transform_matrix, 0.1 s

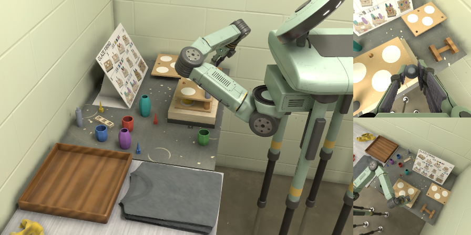R 342 -524 209, 36 -35 -86, -71 -71 0, 26. Base. Camera 686 1216 1158, -8 -80 -59, -100 8 3
matrix: 0.607 -0.709 0.359 0.342 -0.614 -0.705 -0.354 -0.524 0.504 -0.005 -0.864 0.209; gripper: 0.026
base: 0.000 0.000 0.000

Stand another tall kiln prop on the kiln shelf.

matrix: 0.609 -0.708 0.358 0.342 -0.617 -0.706 -0.348 -0.524 0.499 -0.009 -0.867 0.201; gripper: 0.018
